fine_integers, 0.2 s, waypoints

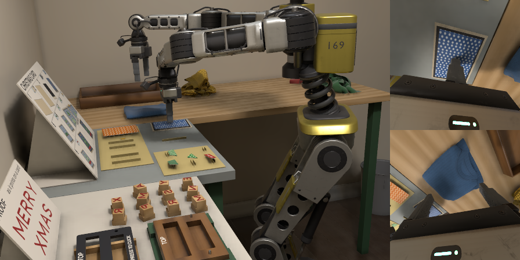R 627 -244 148, -1 0 -100, 0 -100 0, 110. L 473 -54 22, 1 -1 -100, 37 -93 1, 0. Base. Camera 100 1323 419, 19 -94 -30, -98 -19 -5
62747,-24400,14814,31410,10,-92,10966,47291,-5442,2180,30778,5916,86,0,0,0,0

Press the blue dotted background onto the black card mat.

62747,-24402,14814,31409,10,-92,10966,47289,-5352,1381,30894,5800,-38,0,-3,-2,-4
